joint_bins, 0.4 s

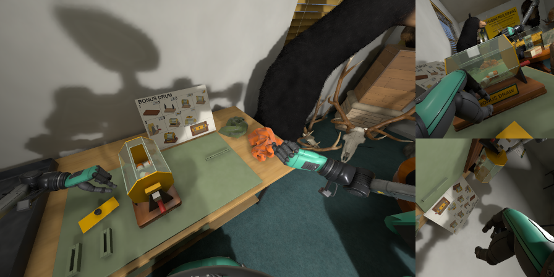R joints 68 103 -108 116 -139 -44 117, 418 -346 241, 100 6 -2, -6 100 1, 20, tips 15 22 124, 15 71 126, 7 43 74, -10 40 66, -22 39 59. L joints 30 52 -36 55 136 -87 -92, 430 312 95, -10 -62 -78, -33 76 -56, 6, tips 15 -29 124, 16 -55 126, 7 -45 63, -10 -43 56, -21 -42 51. Torso joints 343. Base. Head -9 40. Camera 100 -13 606, 73 -12 -68, -16 -99 1

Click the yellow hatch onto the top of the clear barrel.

128 128 128 128 128 128 128 54 128 128 128 128 128 128 128 128 128 128 128 128 128 128 128 138 141 116 149 93 120 117 16 128 128 128 128 128 128 128 128 128 128 128 128 128 128 128 128 128 128 128 128 128
